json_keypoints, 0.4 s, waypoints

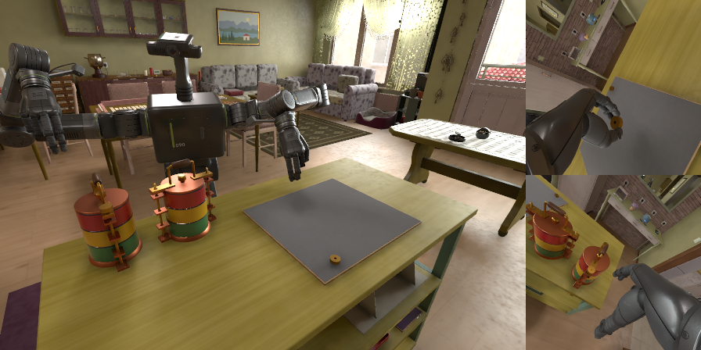R 369 -354 275, 0 0 -100, 97 25 0, 96, tips 15 -12 123, 24 105 124, 6 106 125, -10 40 66, -22 39 60. L 516 267 155, 4 20 -98, -98 18 0, 20, tips 14 -29 124, 24 -63 125, 7 -64 125, -11 -43 56, -22 -42 51. Base. Camera 1186 -70 508, -85 30 -43, 33 94 1
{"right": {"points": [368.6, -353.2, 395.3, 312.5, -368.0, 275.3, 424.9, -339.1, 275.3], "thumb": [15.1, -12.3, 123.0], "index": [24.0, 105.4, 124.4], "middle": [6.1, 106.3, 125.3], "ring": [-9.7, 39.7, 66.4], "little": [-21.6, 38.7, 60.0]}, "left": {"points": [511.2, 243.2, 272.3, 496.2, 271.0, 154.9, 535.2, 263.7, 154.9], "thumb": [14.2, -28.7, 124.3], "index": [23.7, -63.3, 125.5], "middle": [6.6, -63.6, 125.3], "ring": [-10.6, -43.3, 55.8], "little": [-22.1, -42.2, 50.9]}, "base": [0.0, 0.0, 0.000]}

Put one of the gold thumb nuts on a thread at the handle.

{"right": {"points": [368.9, -354.0, 394.8, 312.8, -368.7, 274.8, 425.1, -339.8, 274.8], "thumb": [14.9, -12.0, 123.1], "index": [24.1, 105.4, 124.3], "middle": [6.0, 106.3, 125.3], "ring": [-9.7, 39.7, 66.9], "little": [-21.3, 38.9, 60.3]}, "left": {"points": [507.9, 101.6, 323.0, 501.1, 128.7, 205.6, 525.1, 123.0, 205.5], "thumb": [15.2, -42.1, 120.9], "index": [22.4, -56.3, 123.5], "middle": [6.3, -56.9, 122.6], "ring": [-10.7, -43.1, 55.6], "little": [-21.6, -41.7, 51.0]}}
